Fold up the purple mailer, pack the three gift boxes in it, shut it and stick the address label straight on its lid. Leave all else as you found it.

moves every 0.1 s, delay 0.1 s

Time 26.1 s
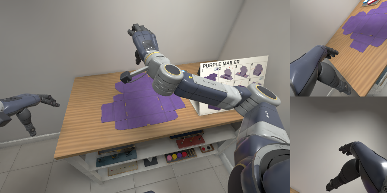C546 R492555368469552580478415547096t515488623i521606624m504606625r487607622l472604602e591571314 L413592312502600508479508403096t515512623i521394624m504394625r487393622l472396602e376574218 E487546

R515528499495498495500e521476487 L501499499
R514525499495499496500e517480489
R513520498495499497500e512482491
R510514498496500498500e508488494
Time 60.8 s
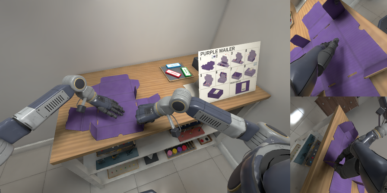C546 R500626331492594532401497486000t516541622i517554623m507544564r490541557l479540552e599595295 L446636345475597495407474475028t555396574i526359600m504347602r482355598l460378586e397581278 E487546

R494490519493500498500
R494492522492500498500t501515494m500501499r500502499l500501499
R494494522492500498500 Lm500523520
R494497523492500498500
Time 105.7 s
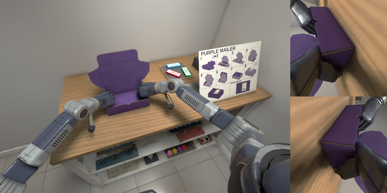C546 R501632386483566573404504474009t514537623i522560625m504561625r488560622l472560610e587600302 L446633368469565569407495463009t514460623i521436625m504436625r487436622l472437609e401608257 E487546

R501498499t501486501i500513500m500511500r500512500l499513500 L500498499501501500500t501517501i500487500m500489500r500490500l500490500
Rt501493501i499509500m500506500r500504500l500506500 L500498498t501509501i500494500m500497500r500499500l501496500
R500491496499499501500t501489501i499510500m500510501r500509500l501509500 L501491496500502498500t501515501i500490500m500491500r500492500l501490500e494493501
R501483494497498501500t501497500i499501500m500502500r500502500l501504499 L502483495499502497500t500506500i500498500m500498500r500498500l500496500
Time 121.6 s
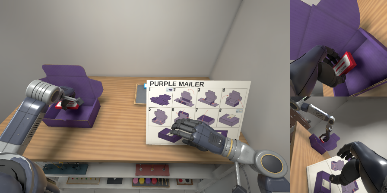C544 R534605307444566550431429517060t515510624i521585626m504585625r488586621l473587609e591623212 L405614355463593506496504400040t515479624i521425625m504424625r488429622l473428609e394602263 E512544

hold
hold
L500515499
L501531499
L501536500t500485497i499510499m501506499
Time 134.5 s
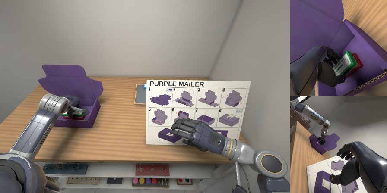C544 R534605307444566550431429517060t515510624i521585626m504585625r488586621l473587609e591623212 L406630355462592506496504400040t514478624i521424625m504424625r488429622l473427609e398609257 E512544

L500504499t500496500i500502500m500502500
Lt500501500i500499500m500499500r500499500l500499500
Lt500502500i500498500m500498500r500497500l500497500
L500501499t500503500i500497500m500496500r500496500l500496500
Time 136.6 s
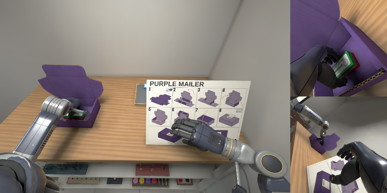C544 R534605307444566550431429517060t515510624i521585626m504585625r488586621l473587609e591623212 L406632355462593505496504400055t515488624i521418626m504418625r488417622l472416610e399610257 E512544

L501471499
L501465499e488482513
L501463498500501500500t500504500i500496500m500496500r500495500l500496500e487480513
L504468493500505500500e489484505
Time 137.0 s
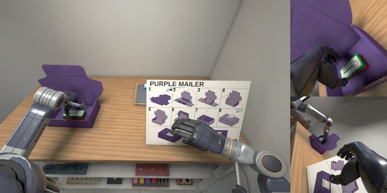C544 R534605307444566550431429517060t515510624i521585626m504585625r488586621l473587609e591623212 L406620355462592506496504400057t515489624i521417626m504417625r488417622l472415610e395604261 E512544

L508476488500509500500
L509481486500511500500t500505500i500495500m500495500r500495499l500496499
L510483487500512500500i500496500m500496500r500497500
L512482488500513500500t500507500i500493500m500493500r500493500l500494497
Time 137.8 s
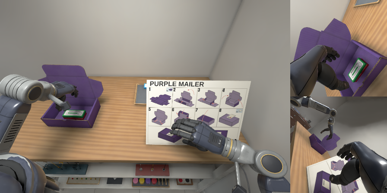C544 R534605307444566550431429517060t515510624i521585626m504585625r488586621l473587609e591623212 L414601347466592518464504407079t515500624i521406626m504406625r488406622l472406607e389597259 E512544

L514482492500513500500t501504500m500496500r500496500l500496498
L514482492500513500500t500508499i500493499m500492500r500492500l500494497e494488502
L514482492500513500500t500504499i500495499m500496500r500496500l499495497
L513482492500513500500t500508497i500492497m500491498r500492498l500495497
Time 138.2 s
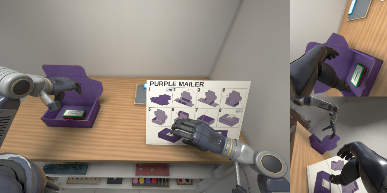C544 R534605307444566550431429517060t515510624i521585626m504585625r488586621l473587609e591623212 L420593344469592523446503416094t515508624i521399625m504399626r487398622l473400605e387592260 E512544

L513481493500514500500t500502499i500498499m500497499r500498499l500497498
L512481495499514500500t500508496i500492496m500492496r500492496l499491494
L512483496499512500500i500492496l499491494
L508489497500507500500i500491495
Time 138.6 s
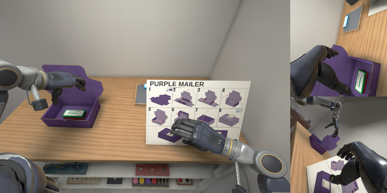C544 R534605307444566550431429517060t515510624i521585626m504585625r488586621l473587609e591623212 L426585342475592529430503429096t515514622i521396625m504391624r487391620l473397603e385587263 E512544

Li500494496l499495496
Li500495497
Li500496497
Li500496497
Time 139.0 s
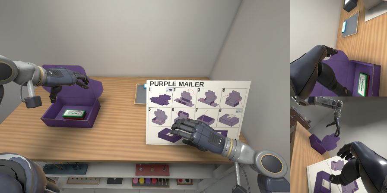C544 R534605307444566550431429517060t515510624i521585626m504585625r488586621l473587609e591623212 L428583342476592530425503434096t515519619i521391623m504387621r487386618l472391599e385585265 E512544

Li500496497
B500500496
B500499483
B501497466
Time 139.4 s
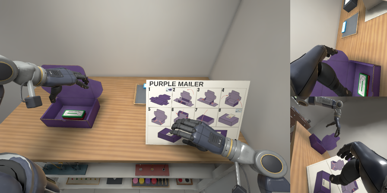C544 R534605307444566550431429517060t515510624i521585626m504585625r488586621l473587609e591623213 L428583342476592530425503433096t515520619i520391623m504387621r487386618l472391599e385586264 E512544

B502496450
B502495440
B502494436
B502495439
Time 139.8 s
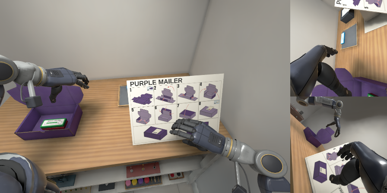C544 R534605307444566550431429517060t515510624i521585626m504585625r488586621l473587609e591623214 L428583342477592530425503433096t515520619i520391623m504387621r487386618l472391599e384586261 E512544

B501496447
B501497460
B501498477
hold
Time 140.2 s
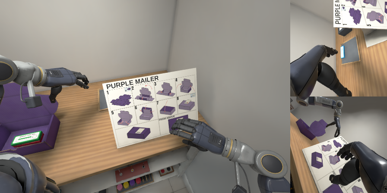C544 R534605307444566550432429517060t515510624i521585626m504585625r488586621l473587609e591623213 L428583341476592530425503433096t515520619i520391623m504387621r487386618l472391599e384585263 E512544

hold
hold
hold
hold
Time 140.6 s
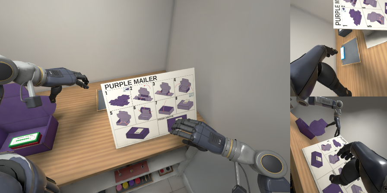C544 R534605307444566550431429517060t515510624i521585626m504585625r488586621l473587609e591623212 L428583342476592530425503433096t515520619i520391623m504387621r487386618l472391599e385585264 E512544

L504505510500502500500
L507511521500504500500
L509517531500505500500
L511520537500507501500
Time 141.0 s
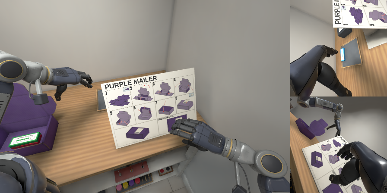C544 R534605307444566550431429517060t515510624i521585626m504585625r488586621l473587609e591623212 L430586348478592531423503436096t515520619i520391623m504387621r487386618l472391599e386586268 E512544

L513522542500509501500e510502526
L514523546500510500500e512500529
L514524548500511500500e515501531
L514525548501511501500e518500532
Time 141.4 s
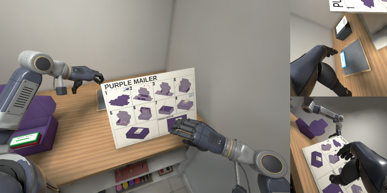C544 R534605307444566550431429517060t515510624i521585626m504585625r488586621l473587609e591623212 L435596368481593532415501447096t515520619i520391623m504387621r487386618l472391599e391587279 E512544

L514526548501511501500e521499532
L514526547501511500500e524497534
L514526547501510500500e527495535
L514526547501509500500e530492536
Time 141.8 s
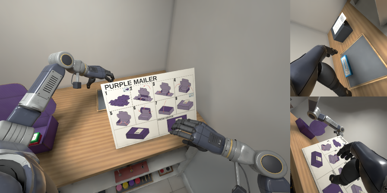C544 R534605307444566550431429517060t515510624i521585626m504585625r488586621l473587609e591623212 L441609389486593534407501462096t515520619i520391623m504387621r487386618l472391599e400587294 E512544

L513526542501508500500
L510525537501506501500
L508523529501504501500
L506519520501503500500
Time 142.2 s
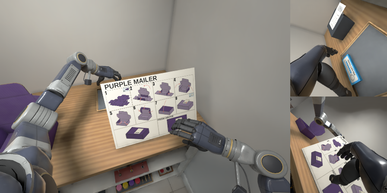C544 R534605306444566550431429517060t515510624i521585626m504585625r488586621l473587609e591623211 L446621407489593535404499472096t515520619i520391623m504387621r487386618l472391599e413583308 E512544

L503511510
hold
hold
hold
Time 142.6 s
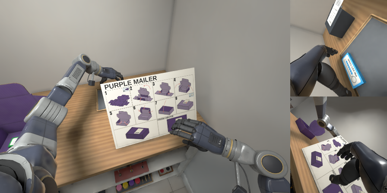C544 R534605306444566550431429517060t515510624i521585626m504585625r488586621l473587609e591623211 L447625411490593536403500474096t515520619i520391623m504387621r487386618l472391599e420582313 E512544

L500507500
L500515500
L500518500
L500516499t500499500i501497497m500501500r500501500l500498499
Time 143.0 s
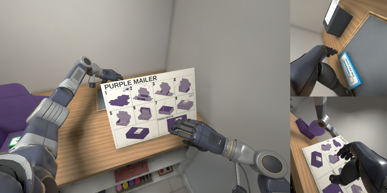C544 R534605306444566550431429517060t515510624i521585626m504585625r488586621l473587609e591623211 L447629411490593536403500474096t515520619i520391623m504387621r487386618l472391599e421583313 E512544

L500514499
L500513498i500499499m500501501
L501510498i500499500
L501507499t500497502i500502502m500503502r500503502l500504503
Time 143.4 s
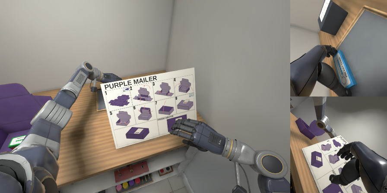C544 R534605306444566550431429517060t515510624i521585626m504585625r488586621l473587609e591623211 L447636411490593536403500474096t515518619i521388621m504387622r487387618l472390598e423585313 E512544

L500502499t500497501i500502500m500501500r500504503
L500498498t500492503i500505502m500502501r500506503l500506504
Lt500487504i500508503m500504501r500505502
L500498498t500483504i500509503m500505501
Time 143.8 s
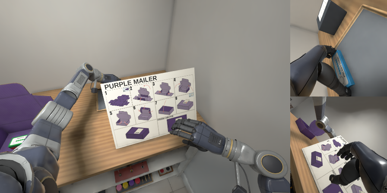C544 R534605306444566550431429517060t515510624i521585626m504585625r488586621l473587609e591623212 L447637411490593536403500474096t515514621i521390622m504389623r487392621l472395602e423586313 E512544

L500498498t500485503
Li500510503m500504501r500502500
Lm500505501
Lr500501500
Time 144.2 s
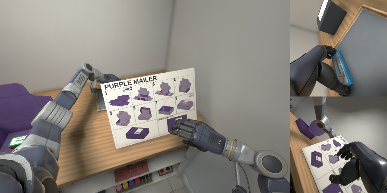C544 R534605306444566550431429517060t515510624i521585626m504585625r488586621l473587609e591623211 L447637411490593536403500474096t515511622i521391622m504391623r488395621l472396602e423586312 E512544

hold
hold
hold
L501498498
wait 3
L500494499
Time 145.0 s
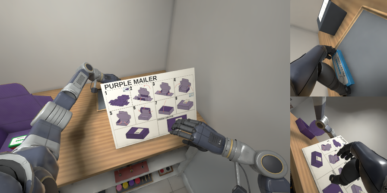C544 R534605306444566550431429517060t515510624i521585626m504585625r488586621l473587609e591623211 L447636411490593536403500474096t515511622i521391622m504391623r488395621l472396602e423586312 E512544

L500487499
L500481499
L501480499
L500486499
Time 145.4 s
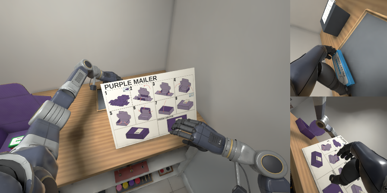C544 R534605306444566550431429517060t515510624i521585626m504585625r488586621l473587609e591623211 L447631411490593536403500474096t515511622i521391622m504391623r488395621l472396602e422585312 E512544

Lt501488503i499510503
hold
hold
L505486496e495495499
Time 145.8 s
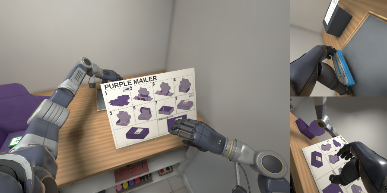C544 R534605306444566550431429517060t515510624i521585626m504585625r488586621l473587609e591623211 L447629411490593536403500474096t515512622i521391622m504392623r488395621l472396602e421584313 E512544

L509473492500501500500e491492498
L513463488e489491497
L518458484500502500500e489490497
L523454479500502500500e490489498
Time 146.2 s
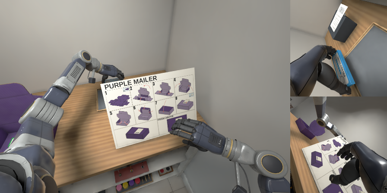C544 R534605306444566550431429517060t515510624i521585626m504585625r488586621l473587609e591623212 L452616408491593536403500475096t516512622i521391622m504392623r488395621l472396602e418581312 E512544

L527452476500502500500e491487498
L529454473500503500500
L530455471
L531456470499502499500t499489502i500508503
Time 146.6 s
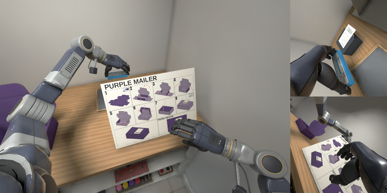C544 R534605306444566550431429517060t515510624i521585626m504585625r488586621l473587609e591623212 L464597397492592537402500479096t516512622i521391622m504392623r488395621l472396602e413576310 E512544

L531458469499503499500t499491502i500507502m501503501
L532460467500503500500t499493501i500507502e500480504
L532461466500502500500t499495501i500507502
L532463464500502500500t499496501i500508503m500504501
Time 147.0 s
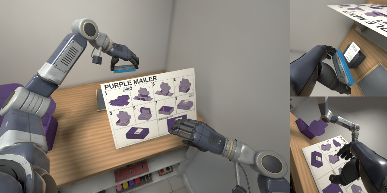C544 R534605306444566550431429517060t515510624i521585626m504585625r488586621l473587609e591623211 L477579383493592537402500482096t516511623i521390622m504391624r488395621l472396602e412569311 E512544

L533465463499503500500
L532468463499503500500i499507503
L531473464500503500500i499506502m500502500e509480505
L527480466t500495501i499505501
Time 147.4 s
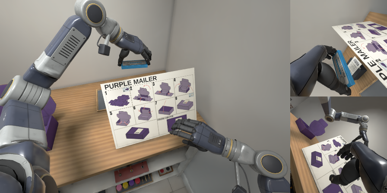C544 R534605306444566550431429517060t515510624i521585626m504585625r488586621l473587609e591623212 L492564368494593537401500486096t515514622i521391622m504392624r488395621l472396602e415561314 E512544

L522488472500502499500t500496501i500504501m500501500
L513494484
Lt500495501i500506502m500503501
Lt500494501
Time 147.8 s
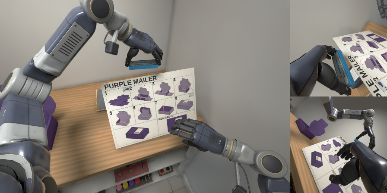C544 R534605307444566550431429517060t515510624i521585626m504585625r488586621l473587609e591623212 L500559359496593538401500488096t515513622i521391622m504391624r488395621l472396602e418556316 E512544

L499500499t500491503i500511505m500509503r500502500l500502501
Lt500490503i500512505m500509502r500506500l500505503
Lt500487504i500512505r500505500 B499505504
Lt500479506i499512504m500505501 B496513510
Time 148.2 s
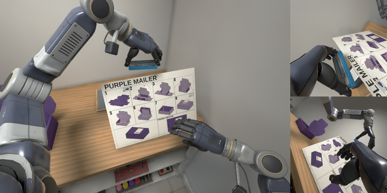C544 R534605306444566550431429517060t515510624i521585626m504585625r488586621l473587609e591623212 L500559359496593537401500488096t515516622i521393624m504395625r488399621l472399604e418556316 E512544

Lt500477506 B493523518
B490532525
Lt500508498i500495498m500498499r500495500l500496498 B488540531
L496499499500500500500 B485547537
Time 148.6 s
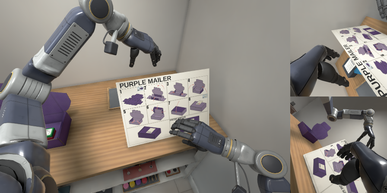C544 R533605306444566550432429517060t515510624i521585626m504585625r488586621l473587609e592623211 L499559359495593537401500488078t515495627i520405627m504399626r488400621l472401605e420556317 E512544

L499499499 B503488491
hold
hold
hold
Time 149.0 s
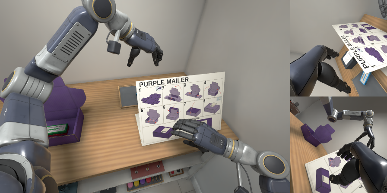C544 R539604306445567550430430516060t515510624i521585626m504585625r488586621l473587609e599623212 L504559359498593537401502488096t515510624i521401626m504396625r488396621l472397603e426556316 E512544

hold
hold
hold
L495498496
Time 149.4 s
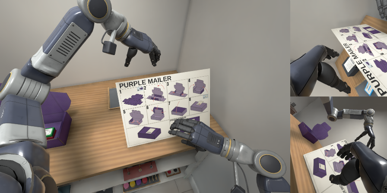C544 R532605306444566549431429516060t515510624i521585626m504585625r488586621l473587609e591623211 L498559358495593537401500488096t515510624i521401626m504396625r488396621l472397603e417556315 E512544

hold
hold
R503500499 B500500500
L495499498
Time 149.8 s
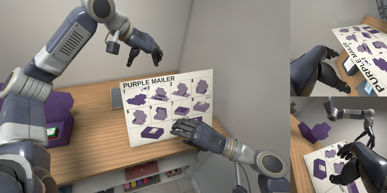C544 R534605307444566550432429517060t515510624i521585626m504585625r488586621l473587609e590623212 L500559359495593537401499488096t515510624i521401626m504396625r488396621l472397603e417556316 E512544

hold
hold
hold
L493506503498497499500t500497501m500501500r500502500l500501501
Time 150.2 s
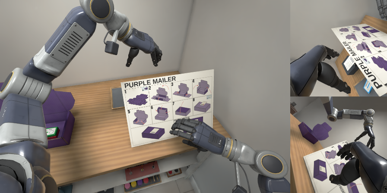C544 R534605306444566550431429517060t515510624i521585626m504585625r488586621l473587609e591623212 L500559359495593537401500488096t515510624i521401626m504396625r488396621l472397603e419556316 E512544

L484515509496493498500t500496501i500499499m500505500r500505500l500503502
L483523519494489496500t500495501i500497499m500501500
L487528529492486495500t500491502i500499500m500502501r500504500l500503502
L489533536491483495500t500497499i501498498m500505500r500504500l500503501
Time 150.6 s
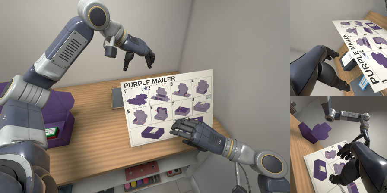C544 R534605306444566550431429517060t515510624i521585626m504585625r488586621l473587609e591623212 L494567365495595530403503476089t515505625i520403627m504399625r488400621l472401605e416561315 E512544

L489538538490481495500t500498499i501503499m500505500r500506500l500504502e504515501
L489540538490481494500m500504500r500505500l500501501e505515501
L488540537491483494500t500497500i500503500m500505500r500506500l500504502e508517502
L489542535493486496500t500495500i500504500m500505500r500505500e511517503
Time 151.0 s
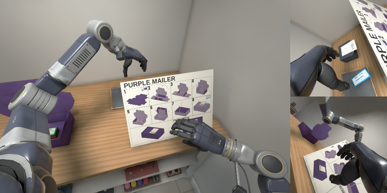C544 R534605306444566550431429517060t515510624i521585626m504585625r488586621l473587609e591623212 L489584381498599513414505450082t515502624i521405626m504404625r488406621l472404607e417568315 E512544

L490545533495489497500t500495500i500508500m500508500r500506500l500505502e512517503
L492548528497492498500t500496500i500504500m500505500r500505500l500505501e511518501
L494549520499496499500t500496500i500503500m500505500r500506500l500505501e509520499
L498547504501501500500t500495500i500504500m500505500l500505500e503524494
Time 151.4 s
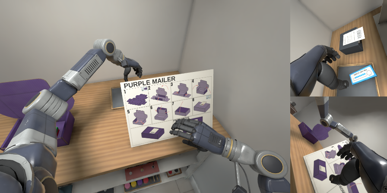C544 R534605306444566550431429517060t515510624i521585626m504585625r488586621l473587609e591623211 L485605394500600505423503437070t515496624i521411626m504411625r488413621l472411609e421576315 E512544

L501542489503505501500i500503500m500505500r500505500l500505500e495527488
L503531481504505502500t500496500i500504500m500505500
L503522480504504502500t500496500i500504500m500504500
L502511487502503501500t500496500
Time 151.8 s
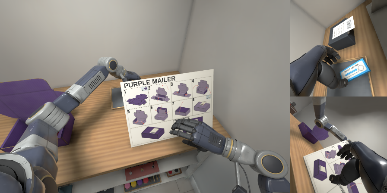C544 R534605306444566550431429517060t515510624i521585626m504585625r488586621l473587609e591623211 L485621390499600509419504442060t515491624i521415626m504417625r488418621l472417609e420586311 E512544

L501503495t500498500i500500499m500501500
Lt500492500i500503500m500503500
Lt500497500i500501500m500501500
L500500499t499500500i500502500m500499500
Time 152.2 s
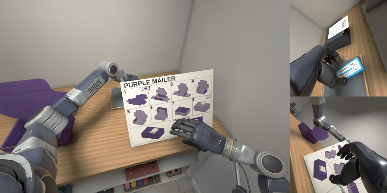C544 R534605306444566550431429517060t515510624i521585626m504585625r488586621l473587609e591623212 L486623388498600510418504443051t515485624i521418625m504420625r488419621l472417609e419589309 E512544

L501506499t500503500m500499500
L501513499500501500500m500499500
L501516499
L501516499
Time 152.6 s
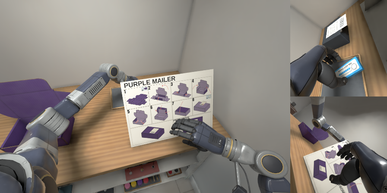C544 R534605306444566550431429517060t515510624i521585626m504585625r488586621l473587609e591623212 L486627388498600510417504444053t515487624i521419625m504419625r488419621l472417609e420590309 E512544

L500515499
L500513499t500499500i500501500m500501500r500501500l500501500
L500510499
L500507499
